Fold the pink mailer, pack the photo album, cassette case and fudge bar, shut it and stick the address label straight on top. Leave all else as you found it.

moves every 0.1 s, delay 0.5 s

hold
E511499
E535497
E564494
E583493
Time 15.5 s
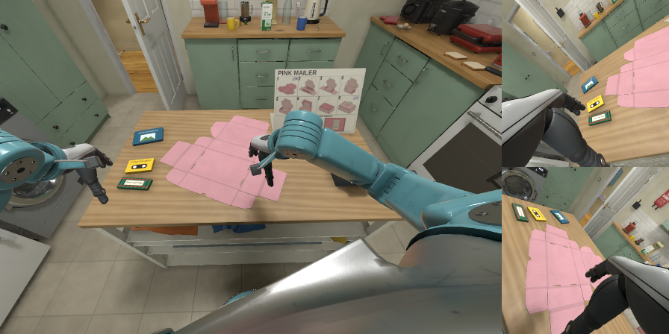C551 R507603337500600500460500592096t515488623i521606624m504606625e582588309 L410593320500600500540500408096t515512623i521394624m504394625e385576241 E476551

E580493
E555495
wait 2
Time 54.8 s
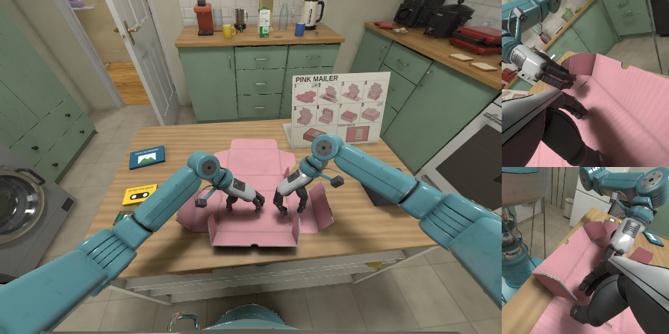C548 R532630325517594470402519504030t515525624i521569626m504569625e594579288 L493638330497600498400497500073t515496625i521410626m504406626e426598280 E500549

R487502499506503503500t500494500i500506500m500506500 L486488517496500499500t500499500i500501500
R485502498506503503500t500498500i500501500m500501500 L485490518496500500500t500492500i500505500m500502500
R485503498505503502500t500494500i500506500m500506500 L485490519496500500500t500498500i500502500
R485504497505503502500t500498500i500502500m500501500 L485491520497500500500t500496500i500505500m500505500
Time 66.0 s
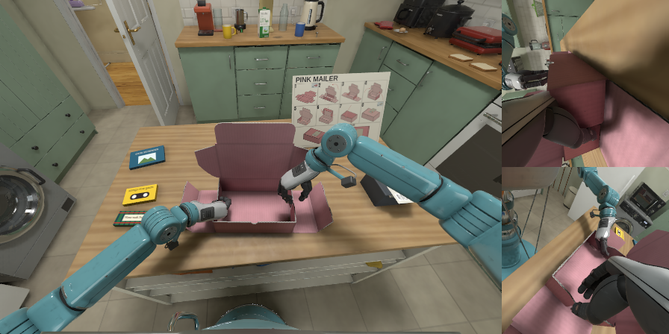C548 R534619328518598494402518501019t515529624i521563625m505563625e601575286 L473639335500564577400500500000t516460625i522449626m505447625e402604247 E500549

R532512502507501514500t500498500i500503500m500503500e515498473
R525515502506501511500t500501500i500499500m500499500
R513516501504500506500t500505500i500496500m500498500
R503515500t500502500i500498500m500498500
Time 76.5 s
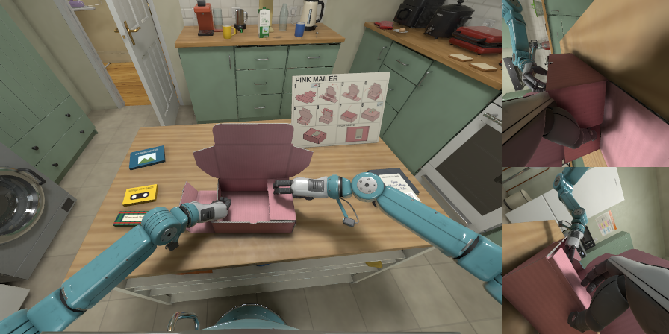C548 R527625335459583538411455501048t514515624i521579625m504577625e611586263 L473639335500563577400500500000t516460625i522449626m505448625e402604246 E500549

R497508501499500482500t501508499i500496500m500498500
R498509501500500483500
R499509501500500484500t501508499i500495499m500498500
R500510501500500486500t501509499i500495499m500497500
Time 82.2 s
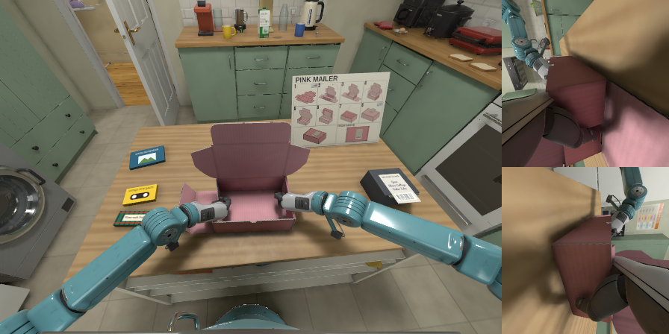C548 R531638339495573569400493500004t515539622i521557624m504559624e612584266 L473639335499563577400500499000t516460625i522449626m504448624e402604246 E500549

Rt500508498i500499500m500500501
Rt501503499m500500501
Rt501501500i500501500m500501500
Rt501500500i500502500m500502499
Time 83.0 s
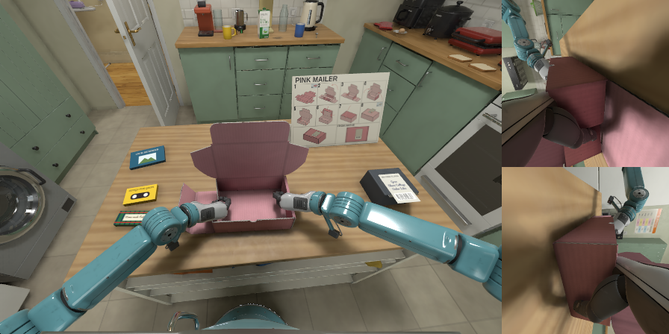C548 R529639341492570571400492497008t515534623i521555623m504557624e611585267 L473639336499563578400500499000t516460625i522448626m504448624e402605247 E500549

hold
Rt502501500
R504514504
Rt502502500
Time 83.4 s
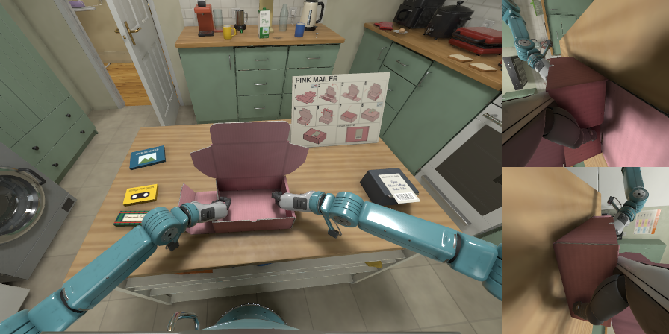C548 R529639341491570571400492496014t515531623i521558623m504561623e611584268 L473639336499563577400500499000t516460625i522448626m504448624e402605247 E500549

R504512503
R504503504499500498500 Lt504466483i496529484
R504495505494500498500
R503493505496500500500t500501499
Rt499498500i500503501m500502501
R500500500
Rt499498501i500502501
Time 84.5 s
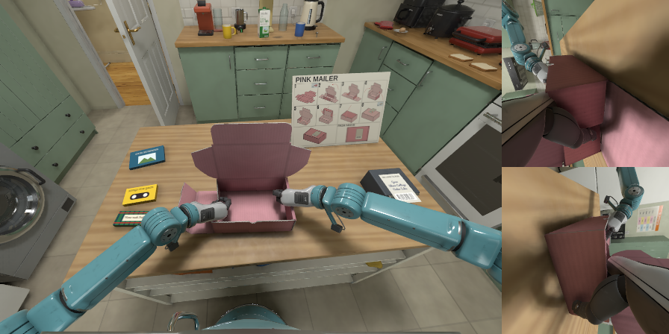C548 R530637341492575566400493496014t517532623i521559623m504561623e612580271 L473639335500563577400500499000t516460625i522448626m504448625e402604246 E500549

R500475497485499500500 L497504501498501501500t500501500i500499500m500499500
R500469496481500500500i500501500m500501500e505466521 L497503501497500500500t500501500i500499500
R498469494480499501500m500500501e502471519 L497502501496500500500t500501500i500498500m500498500
R492471493480499502500 L498501501495500500500t501501500i500498500m500497500
R483477492480498504500t500503500i500497500m500498500 L499500501495500500500t501505499i500493499m500494500
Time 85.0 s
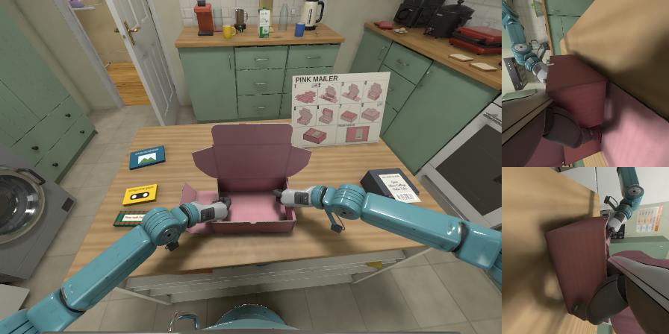C548 R530637341492575566400493496020t516529624i521563625m504564625e612580271 L473639335500563577400500500000t516460625i522448626m504448625e402604246 E500549

R469487490482498507500t500504499i500498499 L499498501495500500500t500510499i500487500m500489500
R459498489486498510500t501511497i500493498m500496498 L498498500494500500500i499490499
R460510490490499509500t500503500i500497500m500496500 L499498501494500500500t499505500m500494501
R469520493493499507500t500505499i500497500m500498499 L499499501494500499500
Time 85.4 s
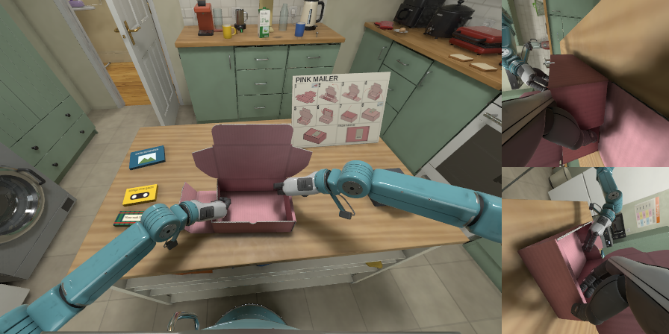C548 R530625339491588547400491497022t515528624i521565625m504565625e614568278 L472639335500568574400500500002t515463625i522446626m504446625e401603248 E500549

R482528496t499496502i500502502m500500501 L499499501494499499500
R493532498499500502500t499501501i500497500m500496500 L499498501494499500500
R498532499500500501500i500496500 L499498500494500500500
R500531500t500504500i500495500m500495500 L499498500494500500500
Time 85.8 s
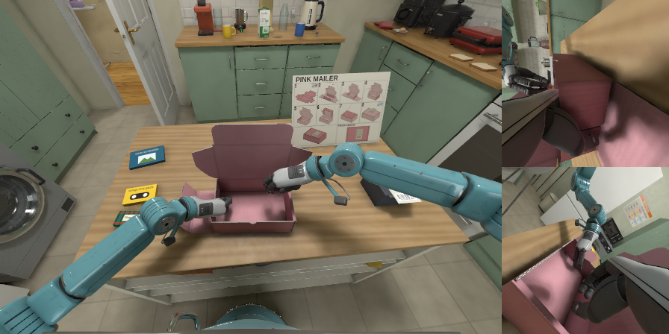C548 R518620334481596523402481498014t516533623i521562624m504563625e608567285 L471639335499573568400500499020t515471624i522435626m504436625e401602251 E500549

R500528500t500504500i500496500m500496500e493511497 L499499501494499500500
R500523500t500504500i500495500m500496500 L499496501493499500500t500501500i500499501m500499500
R500513500t500504500i500495500m500495500 L499481500489500500500
Rt500502501 L498466499484500500500t500503500i500498500m500497500
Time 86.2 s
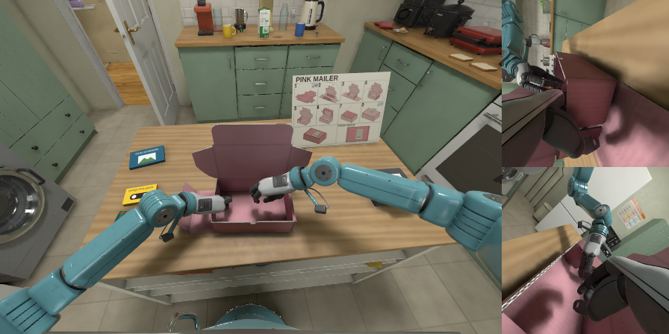C548 R509630331475595516403475498011t515534624i521560626m504560625e601576286 L471638335499579561400500499023t515472624i521434625m504434626e401601254 E500549

R500509499t501502499i500495498m500499499 L493459499482500498500e499486527
Rt502513495i499487495m500494497 L487462499482500497500i500498500
Rt504524488i498480491m501490495 L475472497485501494500t500503500i500496500m500497500
Rt505530484i497476488m501488494 L463482497489501491500i500497500
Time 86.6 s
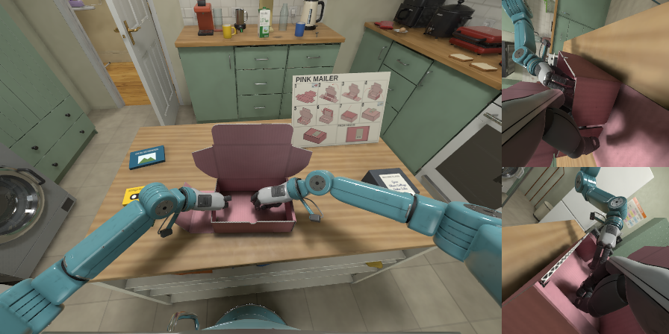C548 R508640332474595517403474498000t515541624i521554625m504554625e598580285 L470637335499584554400500498024t515472624i521434625m504434626e401600258 E500549

L454493496492501488500t500505500i500496500m500496500
L452500496495501487500t500502500i500498500m500498500
L456507496496500488500t500502500i500498500m500498500
L465512497497500491500t500498500i500501500m500501500
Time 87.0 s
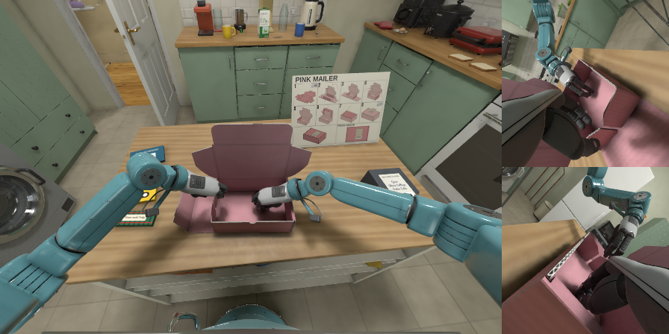C548 R509641332474595517403474498000t514545623i521552626m504552625e598581285 L468623333501594533400502498029t515475624i521432625m504431626e399595268 E500549

L481515499498500495500t501494499i500504499m500503499
L495515500t500498500i500502500m500502500
L501510500t500496500i500503500m500502500
Rt505524487i498482491m500490495 Lt500502500i500499500m501500500
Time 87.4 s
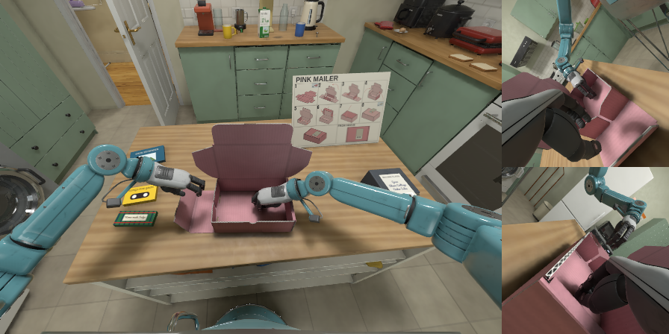C548 R508641332474595517404473498000t513547622i522549625m505550625e597581285 L451618331517596521401517499036t515479624i521428626m504427626e390589262 E500549

Rt504517491i498487494m499493497 Lt500502500
Rt503510495i500492497m499496498 Li500499500
Rt504511495i501491496
Rt506523488i500482491m501491495 Lm499500500
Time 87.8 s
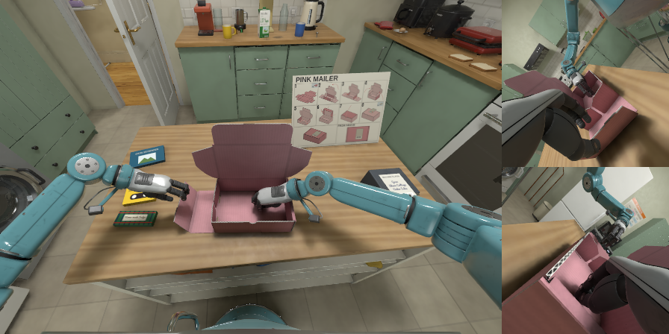C548 R508641332474595517404473499000t513547622i522549625m505550625e597581285 L442623330525595518404526498031t515475624i521430625m504429625e387590257 E500549

Rt506528485i497479489m501489494 Lt500498500i500502500m499502500
Rt506527485 L502504500t500497500m500501500
Rt507526486i498480489 L503509501500501499500t501489498i500506499m500503499
Ri498480489 L503511502t500497500i500503500m500503500
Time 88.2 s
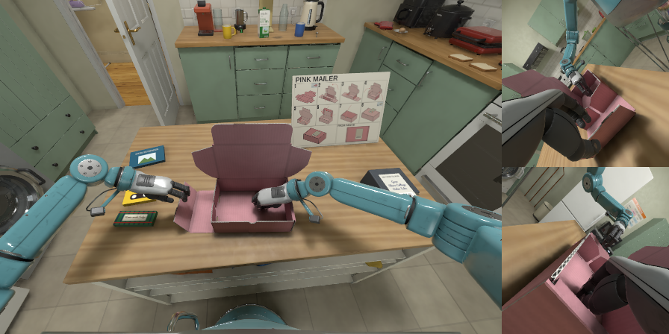C548 R508641332474595516404474498000t511546622i519550625m503551625e597581285 L442624330525595518403526498032t515477624i521429625m505429625e387590257 E500549

L502511502t501493499i500505499m500503499
Rt505515493i499487494m503493497 L503510501t500503501i500500501m500501500
Rt504509496i500492497m503495498 L503510501500500499500t500499501i500503501m500504501
Rt503503498i502496499m502497499 L502507501t499499501i500503501m500503501
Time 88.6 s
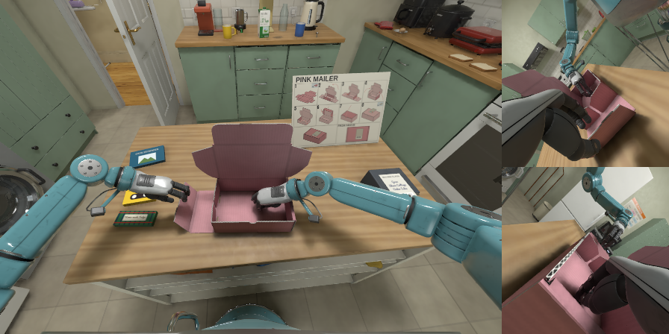C548 R508641332473595517404473498000t512549621i521548625m502550625e597581285 L442625330525595518403526498030t515476624i521431625m504431625e388590257 E500549

Rt503498500i503500500m501498499 L501504501t500497500i500506500m500504500
Rt500494501i501502501m499500500 L501502500t500496500i500506500m500506500
Rt500496500 Lt500496500i500506500
Ri501502501 L501502500t500496500i500506500m500505500
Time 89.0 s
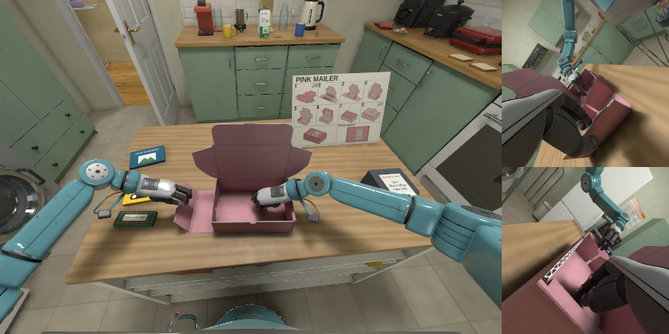C548 R508641332473595517404473498000t511549621i520548624m502550625e597581285 L444629330526595518404527499020t516469623i521435625m504434624e390592257 E500549

Lt500496500i500507500m500506500
L500502500t500496500m500506500
Rm501500500 L500502500t500496500i500504499m500506500
L501502500t500495499i500507498m500502499
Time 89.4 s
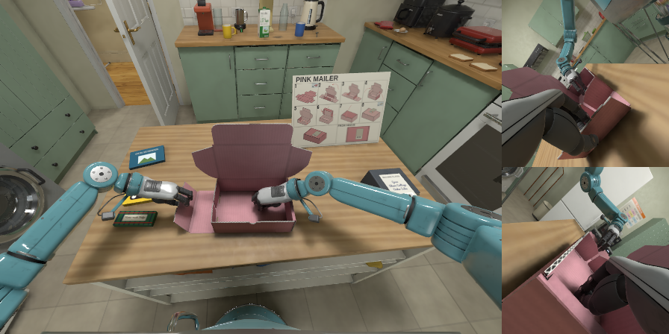C548 R508641332474595517404473499000t512546622i522548625m503551626e597581284 L444631330527595518404528499014t515468624i521440626m504438625e391593257 E500549

L502502500500500501500t502482493i499514494m500505497
Ri501502501 L508499500500500507500t503470486i498522490m501508495
L514495500499500514500t504467483i497523488m501509495
L517493500499500518500t504467483i497525488m501510495
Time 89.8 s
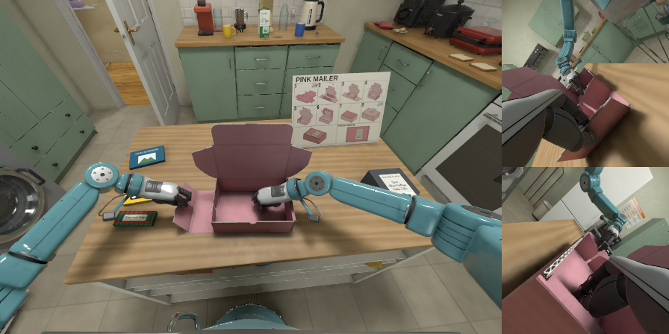C548 R508641332473595517404473499000t512545621i523549625m502551626e597581284 L445632330527595518404527499002t516463624i521447626m504446626e391593257 E500549

L517491501500500518500i497525487
L518488501500500517500
L520484501500500517500
Rt500498500 L523481501500500515500
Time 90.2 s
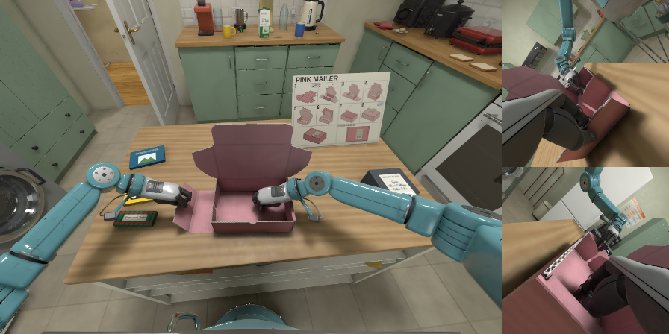C548 R508641332474595517404473499000t512545621i523548625m503551626e597581285 L446632330523596518403524499000t515462624i522449626m504449625e391593258 E500549

L525479501500500512500
L527480501500500510500
L530482501500501508500
L532485501500501506500
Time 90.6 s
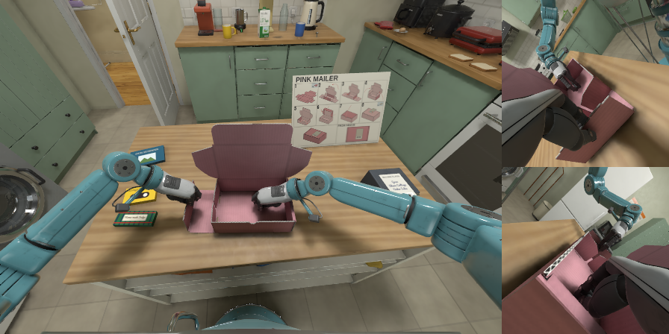C548 R508641332474595517404473499000t512545621i523548625m503551626e597581285 L452628330498598517400498499000t515461624i522450626m506449625e393590265 E500549

L533489501499500505500
L534495501499500506500t505467483i497523488m499510494
Ri502504501 L533500501499501506500
L524503501499501504500
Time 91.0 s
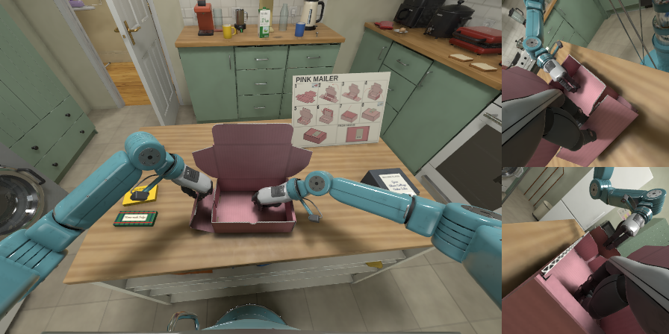C548 R508641332474595517404473499000t512544621i523548625m503551626e597581285 L461620331478596517402478498000t515461624i522450626m506449625e400589277 E500549

L511504501499501500500
L492504501499501494500
Rm500499499 L476504501499501490500
L467505500499500487500t506467483
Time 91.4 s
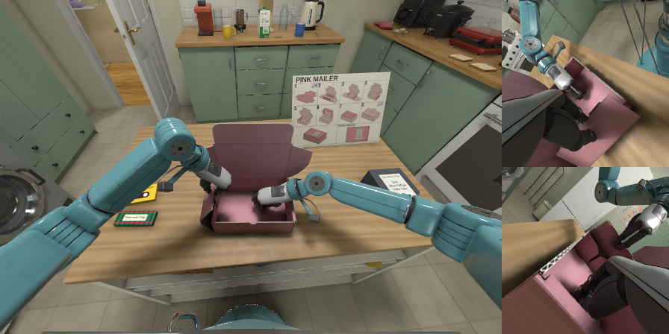C548 R508641332474595517404474499000t512544621i523547625m503551626e597581285 L471615331469594517405469497000t515462624i522451625m506449625e412587287 E500549

L466506500499501486500
L467508500500501486500
L470508500500501486500t505474489i498518492m499508496e472506469
L480506500500500490500t501491497i499506497m499503498
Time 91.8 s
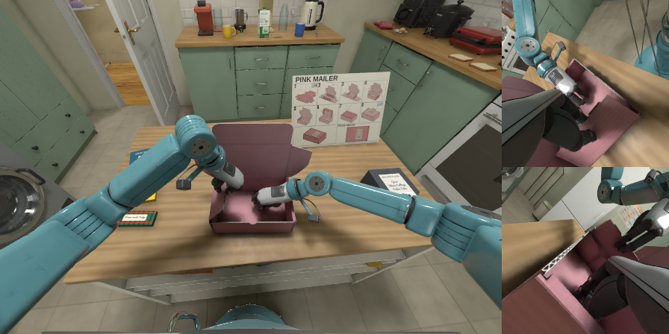C548 R508641332474595517404473499000t512544621i523547625m503551626e597581285 L478614331465592518406465498000t515462624i521450625m506449625e417586290 E500549

L491503500t500501500i499500500m501500500
Lt500501500i500499500m501499500
L499500501499501499500t500501499i500496501m501498500
L498500501t500501499i500494501m500497500
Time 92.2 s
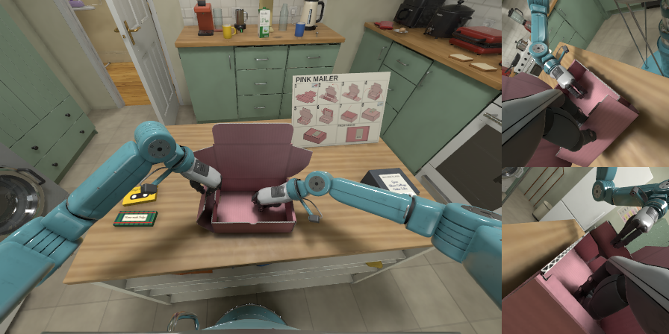C548 R508641332474595517404473499000t512544621i523547624m503551625e597581285 L465616331481597518402481498000t515461624i521450625m506449625e402588279 E500549

L499497501500500499500t500504500i500491501m500493500
L505478500t500511500i500487498m499488500
L509462501500500499500t500502500i501491499m499497500
L497471502501500493500t500504500i501491498m498495500
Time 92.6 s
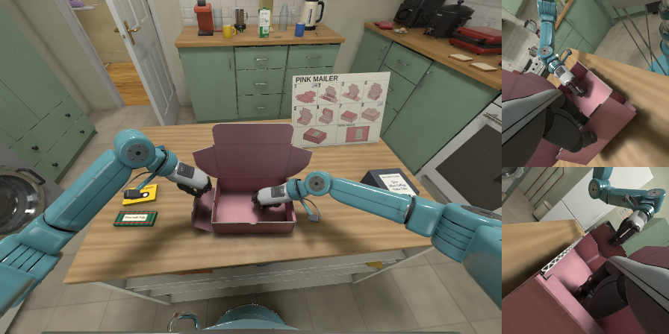C548 R508641332474595517404473499000t512544621i523547625m503551625e597581284 L460617331490598518401490498001t515464624i520449626m506448625e398589274 E500549

L480491504501500487500i500495500
Ri501504501 L470503505501500484500t500506500i500493500m499492500
L469505506501500483500t500504500
L470506505502500483500
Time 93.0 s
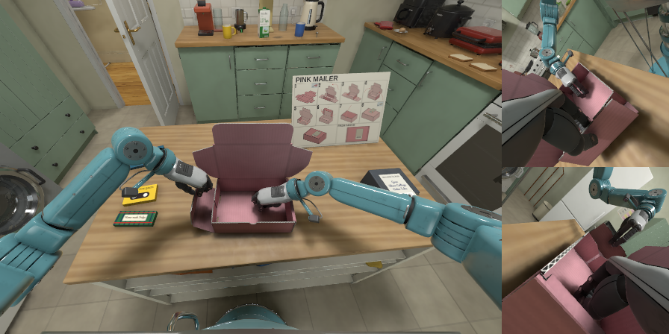C548 R508641332474595517404473499000t512544621i523547625m503551625e597581285 L460616331491598517400491499008t515467624i520446627m506443625e398588275 E500549

L470509505502499484500t500500501m500499500
Rm501499499 L469514505501499484500
L470520505501500484500
L470527504501500483500
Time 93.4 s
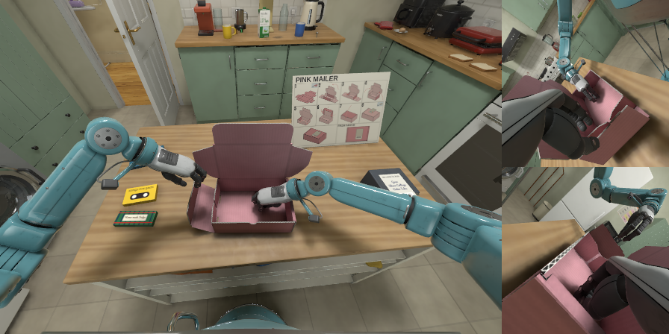C548 R508641332474595517404473499000t512544621i523547625m503551625e597581285 L457606332503598519400504499022t515472624i521435625m504436625e393587271 E500549

Rt500499500 L472530503500500485500
Rm500498500 L482521502500500491500
hold
hold
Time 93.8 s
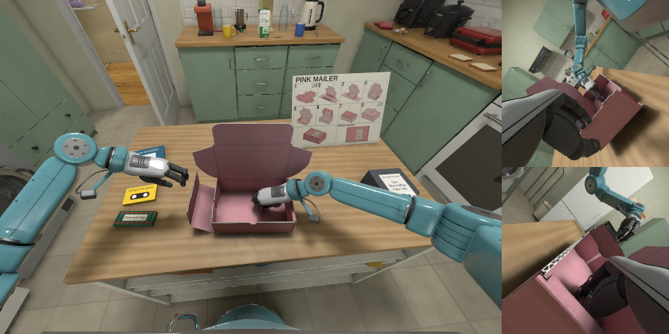C548 R508641332474595517404473499000t512543621i523547625m503551625e597581285 L443610334530593521405531498030t515476625i521431625m504431625e389589261 E500549

hold
hold
L508512501500500498500
L517524501500501495500
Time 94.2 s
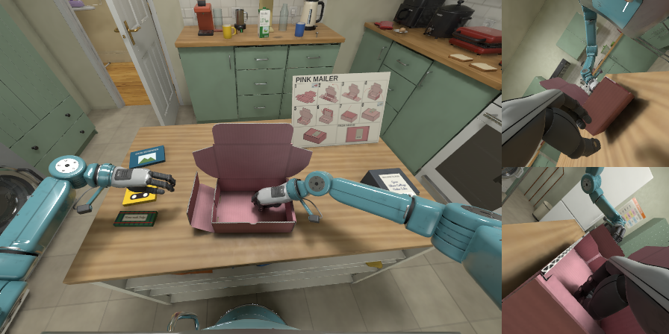C548 R508641332474595517404473499000t512543621i523547624m504551625e597581284 L433620335549585522413550499029t515475625i521431625m504431625e391593258 E500549

L521529501500501494500
L521526501500500494500
L523519500502499494500
L525510500503497493500t500502499i500498500m500498500
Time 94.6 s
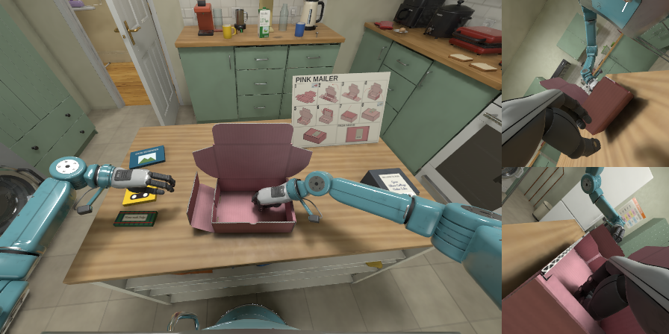C548 R508641332474595517404473499000t512543621i523547624m504550626e597581285 L433620335548585522413550499029t515475625i521431625m504431625e391593259 E500549

L522498499505496491500
L518490499505496489500
L514488499505496490500t500504500i500495501m500497500
L512489500504496491500i500494500m500497500
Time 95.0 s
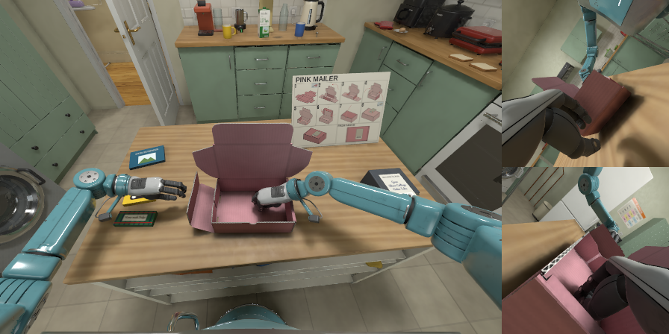C548 R508641332474595517404473499000t512543621i523547624m504550626e597581284 L441630335555581521418557500029t515475625i521431625m504431625e398598260 E500549

L511492499503497492500t501505500i500492500m500495500
Rm500499499 L512492500503497493500t501502500m500498500
L515493500502497492500t500505500i500492500m500495500
L520493500502498491500t500503500m500497500
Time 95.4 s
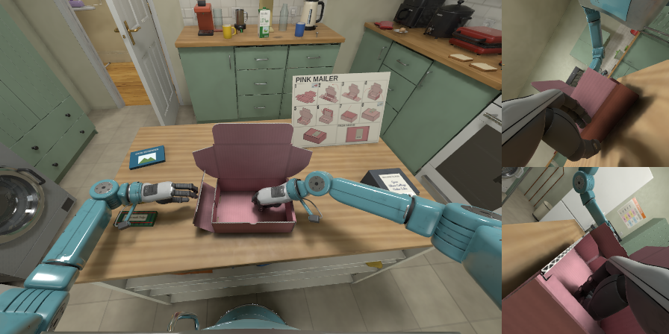C548 R508641332474595517404473499000t512543621i523547624m504550626e597581285 L450630335564571529426567500032t515477624i521431625m504429625e404603256 E500549

L524496500501499490500t500505500i500493500m500495500
L527498501501500492500m500497500
L526498501500500501500t500504500i501496500m500497500
L522497501500500512500i500500501m500498500
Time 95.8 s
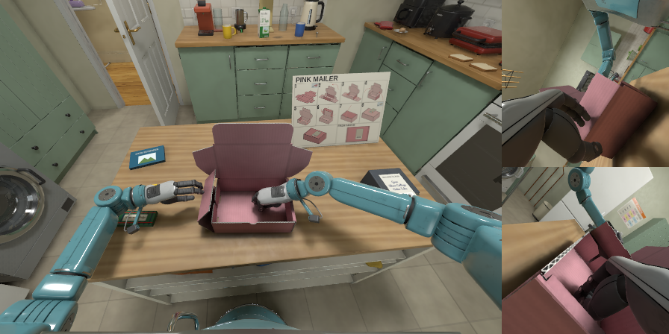C548 R508641332474595517404473499000t512543621i523547624m504550626e597581285 L455626335570562535434575500042t515481624i521423625m504425625e408606252 E500549

L517498500500500518500i500503500
L513499500500500518500t501499500m500501500
L511501500500500518500t501495500i500501500
L510503500500500518500t501492500i500502500m500502500
